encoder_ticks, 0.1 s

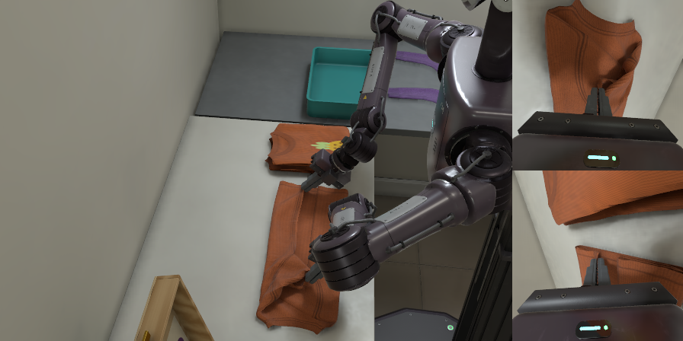R joints 71 58 -128 123 6 -60 13, 420 -186 27, 65 0 -76, -76 -1 -65, 2. L joints 83 42 -126 127 -49 -57 74, 373 145 39, 50 0 -87, 87 2 50, 2. Torso joints 767. Base. Camera 328 1131 1245, 13 -74 -66, -99 -17 -1
2860,2706,588,3447,2120,1363,2197,2,2993,2520,615,3493,1493,1401,2889,2,767,0,0,2048

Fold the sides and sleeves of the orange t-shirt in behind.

2851,2700,571,3444,2192,1355,2145,0,2984,2518,603,3499,1512,1368,2882,0,767,0,0,2048
